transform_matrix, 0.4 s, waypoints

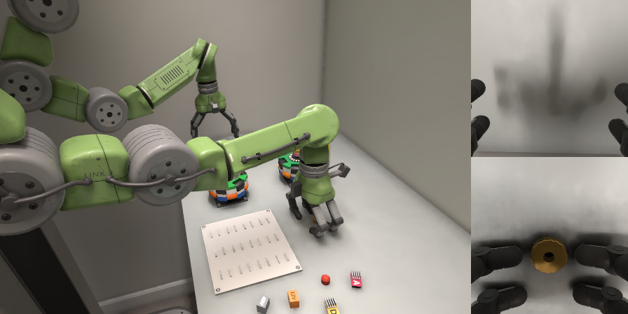R 543 -59 -3, 0 0 -100, 17 -98 0, 39, tips 18 -28 130, 18 27 130, -18 27 130, -18 -27 130. L 396 336 75, 0 0 -100, -100 0 0, 113, tips 18 65 147, 18 -65 147, -18 -65 147, -18 65 146. Base. Camera 293 -544 513, 15 85 -51, 97 -24 -10
right matrix: 0.985 0.174 0.004 0.543 0.174 -0.985 -0.004 -0.059 0.004 0.005 -1.000 -0.003; gripper: 0.039; thumb: 0.018 -0.028 0.130; index: 0.018 0.027 0.130; middle: -0.018 0.027 0.130; ring: -0.018 -0.027 0.130
left matrix: 0.002 -1.000 0.001 0.396 -1.000 -0.002 -0.003 0.336 0.003 -0.001 -1.000 0.075; gripper: 0.113; thumb: 0.018 0.065 0.147; index: 0.018 -0.065 0.147; middle: -0.018 -0.065 0.147; ring: -0.018 0.065 0.146
base: 0.000 0.000 0.000

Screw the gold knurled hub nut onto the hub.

right matrix: 0.985 0.174 0.002 0.543 0.174 -0.985 -0.005 -0.060 0.001 0.005 -1.000 -0.006; gripper: 0.032; thumb: 0.018 -0.021 0.131; index: 0.018 0.023 0.131; middle: -0.018 0.022 0.131; ring: -0.018 -0.022 0.131
left matrix: 0.002 -1.000 0.000 0.396 -1.000 -0.002 -0.003 0.336 0.003 0.000 -1.000 0.075; gripper: 0.114; index: 0.018 -0.064 0.147; middle: -0.018 -0.064 0.147; ring: -0.018 0.066 0.146
